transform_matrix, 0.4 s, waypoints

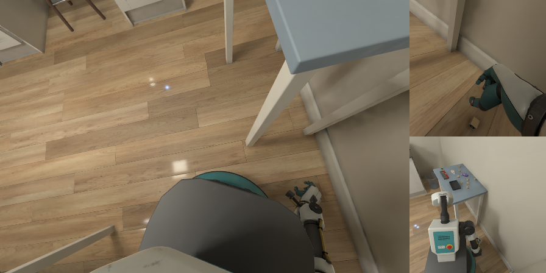R 315 -339 111, 28 9 -95, 71 -69 14, 22, tips 15 21 124, 15 72 126, 6 43 74, -10 40 66, -21 39 60. Base. Head 18 50. Camera 282 21 1015, 17 20 -96, 27 -95 -15
matrix: 0.645 0.710 0.282 0.315 0.718 -0.690 0.094 -0.339 0.261 0.141 -0.955 0.111; gripper: 0.022; thumb: 0.015 0.021 0.124; index: 0.015 0.072 0.126; middle: 0.006 0.043 0.074; ring: -0.010 0.040 0.066; little: -0.021 0.039 0.060
base: 0.000 0.000 0.000
head: 0.315 0.868

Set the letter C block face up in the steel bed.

matrix: 0.824 0.567 -0.004 0.265 0.566 -0.823 0.033 -0.345 0.016 -0.029 -0.999 0.071; thumb: 0.015 0.020 0.124; little: -0.021 0.039 0.059
